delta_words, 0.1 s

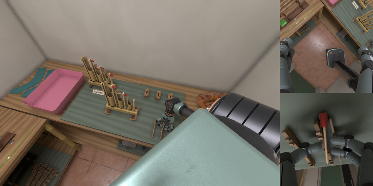R 166 846 357, -13 97 -21, 89 2 -46, 14, tips 0 -16 129, 12 15 131, -12 15 130. L -520 157 -54, -9 90 42, 87 -14 47, 126, tips 0 75 145, 12 -74 147, -12 -74 147. Base. Head -38 52. Camera 877, 0 78 62, 100 0 0

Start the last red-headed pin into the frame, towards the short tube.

R down 1 near 1 tipaway 0 close 7t500503501i500495500m500496501 L right 0 B500500500
